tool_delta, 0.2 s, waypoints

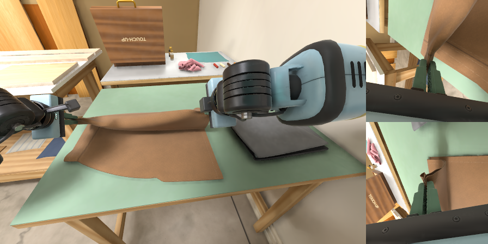R 77 243 358, -11 68 73, 10 74 -67, 3. L -368 291 371, -12 67 73, 10 74 -66, 5. Base. Head -9 39. Camera 385, 0 63 78, 100 0 0

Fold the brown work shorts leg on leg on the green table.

R500516497500500500497 L501508495500500500497 B500500500 E500500
